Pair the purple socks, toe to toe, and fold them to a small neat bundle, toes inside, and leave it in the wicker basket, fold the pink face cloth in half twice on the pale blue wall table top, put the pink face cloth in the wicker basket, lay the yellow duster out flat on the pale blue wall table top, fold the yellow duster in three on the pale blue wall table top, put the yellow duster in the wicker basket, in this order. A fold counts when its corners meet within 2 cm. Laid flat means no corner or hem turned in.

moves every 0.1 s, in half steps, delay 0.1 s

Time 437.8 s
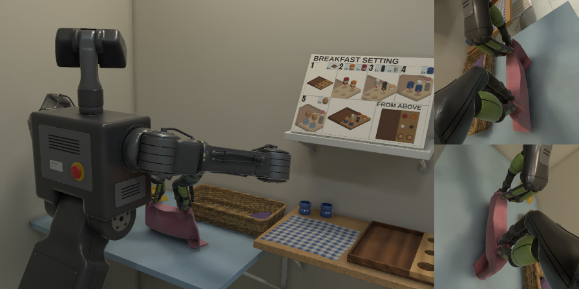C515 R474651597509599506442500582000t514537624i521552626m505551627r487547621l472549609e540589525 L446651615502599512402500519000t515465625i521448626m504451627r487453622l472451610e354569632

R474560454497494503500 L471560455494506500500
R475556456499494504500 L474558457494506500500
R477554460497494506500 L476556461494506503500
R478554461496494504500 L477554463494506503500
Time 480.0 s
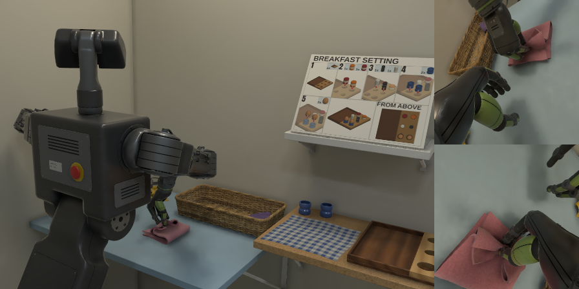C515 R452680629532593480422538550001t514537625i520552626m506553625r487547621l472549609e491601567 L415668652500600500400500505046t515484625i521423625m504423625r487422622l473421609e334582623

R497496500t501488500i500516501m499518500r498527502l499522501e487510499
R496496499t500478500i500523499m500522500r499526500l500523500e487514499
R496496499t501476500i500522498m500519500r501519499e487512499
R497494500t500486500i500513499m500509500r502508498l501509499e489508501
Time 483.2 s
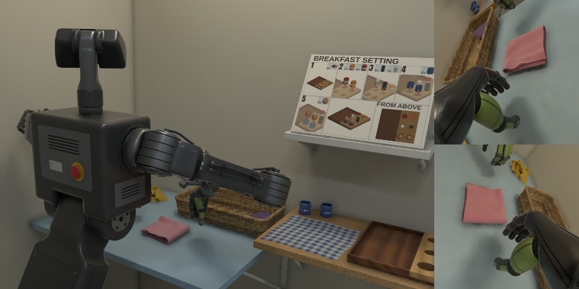C515 R490661599500600500465500594046t515516624i521577625m504577625r488577621l472579609e540603513 L420669649503600499402504517055t515488625i521418625m504418625r487418622l473416609e337584624

R559492456500536500500 L527506479500520494500
R559492456500536500500 L527506479500520494500e525510512
R562492453500536500500 L527504479500518494500
R563492452500534500500 L529504480500516494500
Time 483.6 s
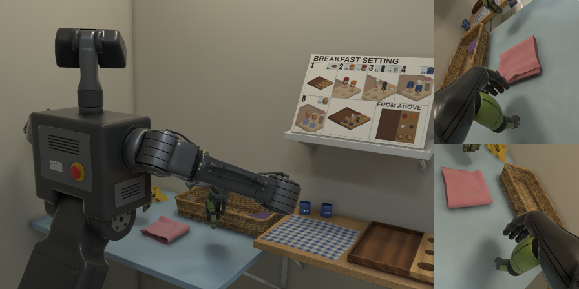C515 R502660591500600500488500599046t515516624i521577625m504577625r488577621l472579609e542602502 L425670645507600498405507530055t515488625i521418625m504418625r487418622l473416609e341586626

R564492448500534500500e508476437 L529506480497516494500
R565492446500536500500 L529504480497514494500
R564492448500534500500 L530504479498514493500
R557492449499530499500 L537506471497516492500
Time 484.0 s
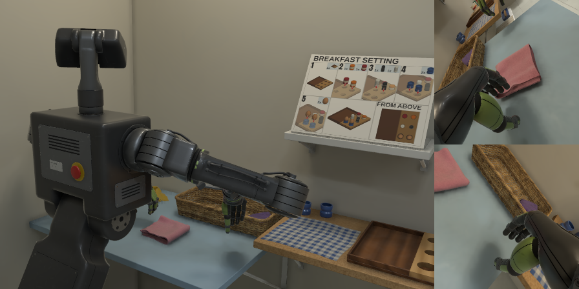C515 R518658578500600501518499598046t515516624i521577625m504577625r488577621l472579609e544596484 L433672640512599494410513542055t515488625i521418625m504418625r487418622l473416609e347590628

R549492458499526499500 L546506464495518490500
R527496476500516500500 L545516463497516492500
R508498491 L535526470498510493500e537526507
L519532482498504496500
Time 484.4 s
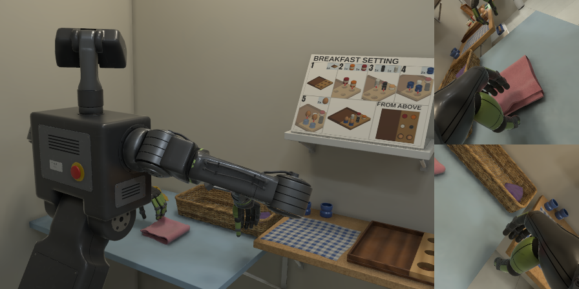C515 R524657572500600501531499595046t515516624i521577625m504577625r488577621l472579609e543593478 L442675633516598490416519551055t515488625i521418625m504418625r487418622l473416609e353595628

L505530494
L499518499
hold
hold
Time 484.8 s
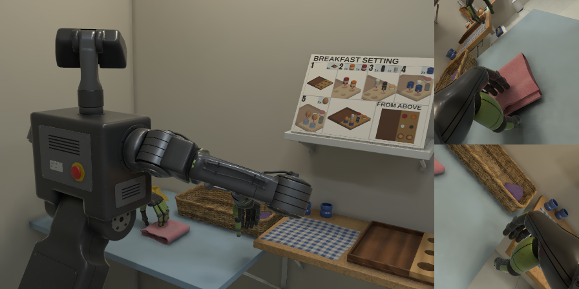C515 R524657572500600500531500595046t515516624i521577625m504577625r488577621l472579609e543593478 L443680631517598489417520552055t515488625i521418625m504418625r487418622l473416609e356599628

hold
L499498499
hold
R497498500
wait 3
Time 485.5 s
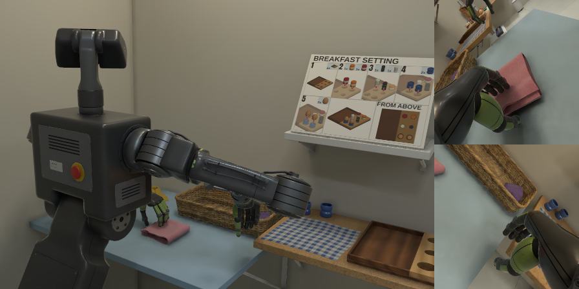C515 R524657572500600500531500595046t515516624i521577625m504577625r488577621l472579609e543594478 L443680631517598489417520552055t515488625i521418625m504418625r487418622l473416609e356599628

L500502497500502500500
L507506495
L511510494
L510510495
L506508497
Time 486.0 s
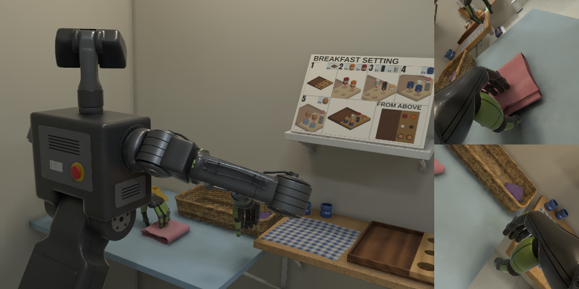C515 R524657572500600500531500595046t515516624i521577625m504577625r488577621l472579609e543594478 L445682631517598489417520552055t515488625i521418625m504418625r487418622l473416609e358600628

L500506497
hold
L500506497499502499500t499499500
hold
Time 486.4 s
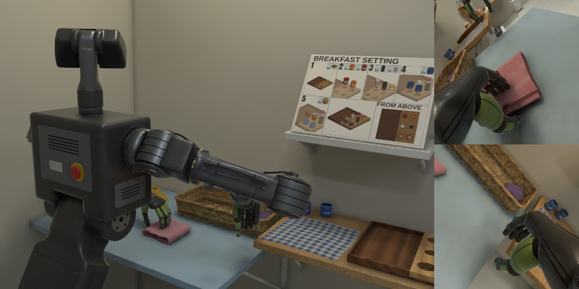C515 R524657572500600500531500595046t515516624i521577625m504577625r488577621l472579609e543594478 L445682631517598490417520552056t516489624i521418625m504418625r487418622l473416609e359601628

L498504496
Lt498498500
hold
Lt498498500
hold
Lt498498500
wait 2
Lt499494500i500505500m500505500r500505500l500505500
Lt500495500
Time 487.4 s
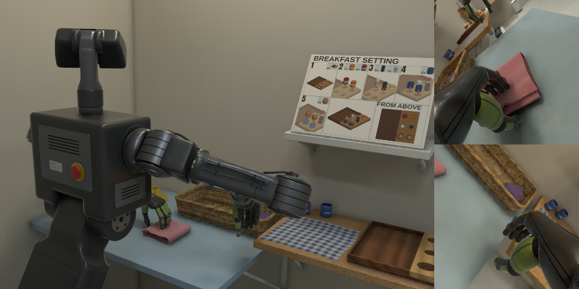C515 R524657572500600500531500595046t515516624i521577625m504577625r488577621l472579609e543594478 L446682630517598489418521553055t515488624i521418625m504418625r487418622l473416609e359601628

Lt500495500i500505500m500505500r500505500l500505500
Lt500496500i500505500m500505500r500505500l500505500
Lt500496500i500505500m500505500r500505500l500505500
L497504497t500496500i500505500m500505500r500505500l500505500
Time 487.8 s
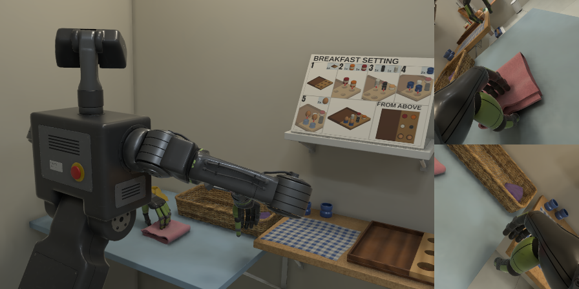C515 R524657572500600500531500595046t515516624i521577625m504577625r488577621l472579609e543594478 L446683630517598489418521553045t515484624i521424625m504424625r487423622l473422609e359601628

Lt500496500i500505500m500505500r500505500l500505500
L497506497t500496500i500505500m500505500r500505500l500505500
Lt500496500i500505500m500505500r500505500l500505500
Lt500495500i500506500m500505500r500506500l500505500
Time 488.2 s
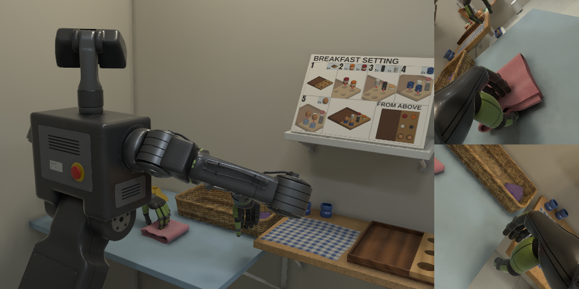C515 R524657572500600500531500595046t515516624i521577625m504577625r488577621l472579609e543594478 L446683630518598489418521553036t515479624i521429626m504429625r487429622l472429609e359601628

Lt500495500i500506500m500505500r500506500l500505500
Lt500495500i500506500m500505500r500506500l500505500
L496506499t500495500i500507500m500505500r500506500l500505500
Lt500495500i500508499m500505500r500506500l500505500
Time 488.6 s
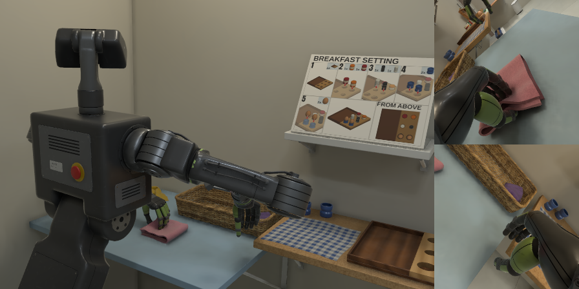C515 R524657572500600500531500595046t515516624i521577625m504577625r488577621l472579609e543594478 L446683630518598488418522553026t515474625i521433626m504434625r487436622l472435609e359602628

Lt500495500i500508499m500506500r500506499l500505500
L494508500t500495500i500508499m500506500r500507499l500505500
Lt500494500i500503500m500506500r500506499l500505500
Lt500494499i500502499m500506499r500505500l500505500
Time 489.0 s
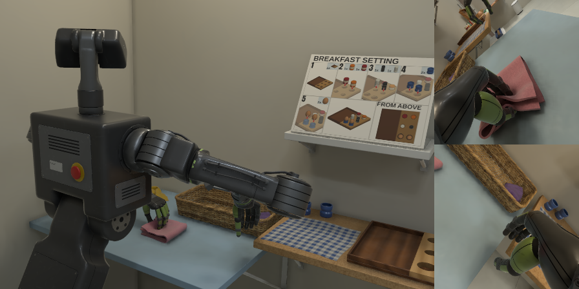C515 R524657572500600500531500595046t515516624i521577625m504577625r488577621l472579609e543594478 L446683630519598488418522553016t515470625i521439626m504439626r487442622l472442609e359602628

L493508502t500493499i500501499m500501499r500505500l500506500
Lt500493499m500501499r500505500l501506500
Lr500506500
L494506500t500498499i500503499r501499499l500499500
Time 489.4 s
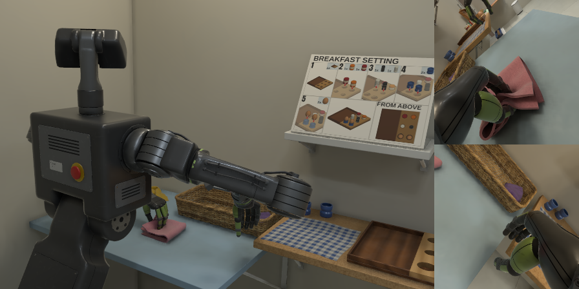C515 R524657572500600500531500595046t515516624i521577625m504577625r488577621l472579609e543594478 L446683630518598488418522553011t515465625i521438626m504440626r487447622l472448609e359602628

Lt502485495i500510497m500505498l500495500
Lt503473488i499517494m500509496
Lt505465483i499521492m501511496r500504498
Lm501511496r500504498
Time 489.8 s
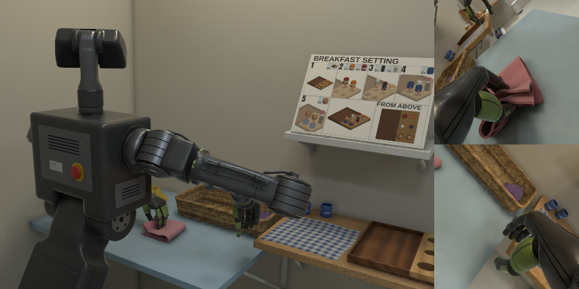C515 R524657572500600500531500595046t515516624i521577625m504577625r488577621l472579609e543594478 L446683630518598488418522553007t515462624i521440626m504440625r488446621l472446609e359602628

Lt505469484
Lt504469484
Li498520492
hold
Lt504468483m500512495
Ll500501500e498520493
Le491530486
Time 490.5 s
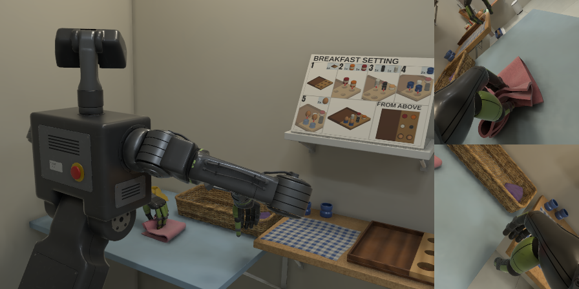C515 R524657572500600500531500595046t515516624i521577625m504577625r488577621l472579609e543594478 L446683630518598488418522553005t515460624i521440626m504441625r487448620l472445609e359603628

L496506499501500501500e491532483
Le494532483
Le495532482
L496506499e495534482
